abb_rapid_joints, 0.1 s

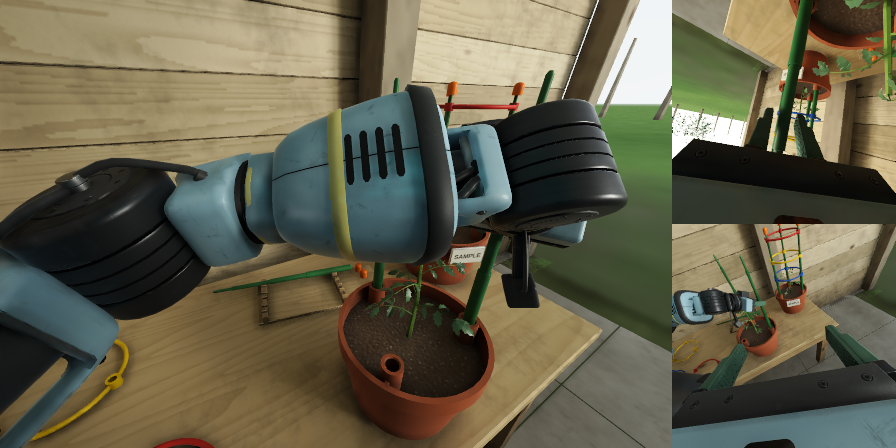R joints 80 90 53 123 -60 109 35, 235 -396 1202, 88 21 -43, 24 -97 2, 110. L joints 143 -6 -82 81 56 -73 67, 587 -194 1021, 73 -37 -57, 45 89 0, 30. Torso joints 253. Base. Head 6 26. Camera 251 9 1184, 89 9 -44, 10 -100 0
T_ROB_R: MoveAbsJ [79.9,90.5,53.4,123.4,-60.1,108.9,35.4], vmax, fine, tool0;
T_ROB_R: g_MoveTo 110.0;
T_ROB_L: MoveAbsJ [143.2,-6.3,-82.4,80.8,56.2,-72.7,66.8], vmax, fine, tool0;
T_ROB_L: g_MoveTo 29.9;
Set_torso [253.2];
Set_base [0.0,0.0,0.0];
Set_head [5.7,26.4];

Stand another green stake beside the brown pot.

T_ROB_L: MoveAbsJ [143.2,-6.3,-82.5,80.8,56.2,-72.8,66.8], vmax, fine, tool0;
T_ROB_L: g_MoveTo 42.3;
